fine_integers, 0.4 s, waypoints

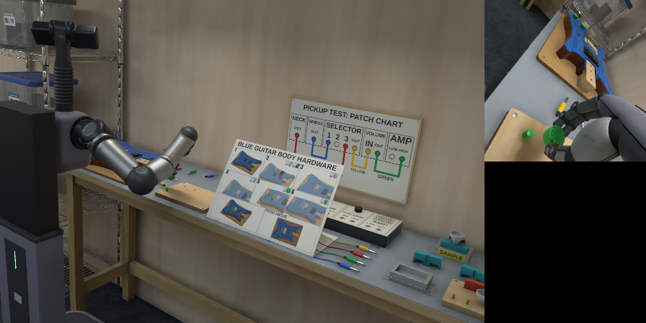R 318 -281 85, 0 -1 -100, 36 93 -1, 16, tips 12 24 104, 20 54 105, 6 52 105, -8 36 47. Base. Camera -936 -1417 655, 80 52 -28, 56 -82 8
31784,-28137,8547,5751,30871,-105,1631,1241,2398,10394,2001,5359,10533,564,5221,10491,-836,3578,4719,0,0,0

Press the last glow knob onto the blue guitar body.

35776,-11676,10408,5743,30877,53,131,1438,3932,9900,1842,4423,10235,530,4602,10244,-831,3512,4737,-7,15,6
